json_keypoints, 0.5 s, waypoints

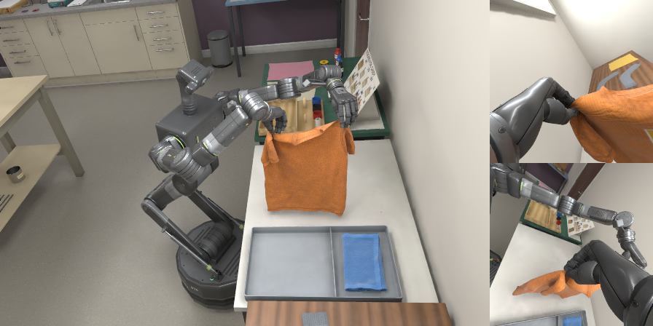R 473 -49 445, -1 13 -99, -7 99 13, 0, tips 14 43 125, 22 51 126, 2 51 126, -13 47 122, -28 49 109. L 698 76 448, 33 -42 -84, -62 58 -53, 0, tips 15 -39 125, 22 -51 126, 5 -49 126, -13 -47 121, -27 -49 110. Base. Camera 1165 -1134 1305, -49 62 -61, 84 53 -13
{"right": {"points": [473.2, -65.2, 564.3, 473.3, -59.0, 444.0, 471.9, -39.2, 446.7], "thumb": [13.7, 43.0, 124.6], "index": [22.4, 51.1, 125.9], "middle": [2.4, 51.5, 125.9], "ring": [-12.5, 47.2, 121.9], "little": [-27.9, 49.2, 108.7]}, "left": {"points": [658.9, 126.6, 548.8, 691.9, 81.4, 442.2, 704.4, 69.9, 452.8], "thumb": [15.0, -38.6, 124.7], "index": [21.6, -50.7, 125.8], "middle": [5.1, -48.6, 126.2], "ring": [-12.6, -46.6, 121.2], "little": [-27.2, -48.9, 109.6]}, "base": [0.0, 0.0, 0.000]}

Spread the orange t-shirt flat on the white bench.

{"right": {"points": [473.7, -65.8, 564.2, 473.7, -59.4, 444.0, 472.3, -39.7, 446.7], "thumb": [19.9, 79.4, 104.7], "index": [18.3, 28.7, 114.8], "middle": [5.1, 40.0, 119.4]}, "left": {"points": [658.9, 126.0, 549.0, 691.9, 80.8, 442.4, 704.4, 69.3, 453.0], "thumb": [19.3, -74.2, 105.4], "index": [18.6, -30.4, 115.7], "middle": [4.7, -36.3, 119.5], "ring": [-12.6, -46.5, 121.1], "little": [-27.1, -48.9, 109.6]}, "base": [0.2, 0.1, 0.000]}
